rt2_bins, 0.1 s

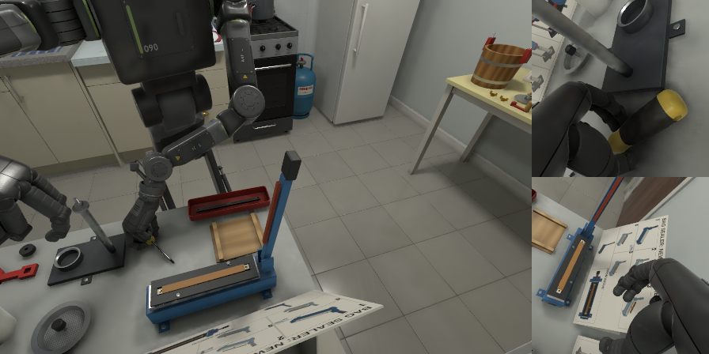R 556 -326 403, -8 -16 -98, 41 89 -17, 52, tips 15 13 124, 24 80 125, 6 81 125, -10 40 66, -22 39 60. L 313 -239 15, 11 4 -99, -37 93 0, 28, tips 14 -24 124, 24 -67 125, 7 -69 125, -10 -43 56, -22 -41 52. Base. Camera 877 -176 659, -63 38 -68, 52 85 -1

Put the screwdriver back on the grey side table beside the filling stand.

0 128 128 128 128 128 128 117 128 128 128 128 128 128 128 128 128 128 128 128 128 128 128 128 128 132 128 128 128 130 128 128 128 127 126 128 128 128 128 128 128 127 129 129 131 128 128 128
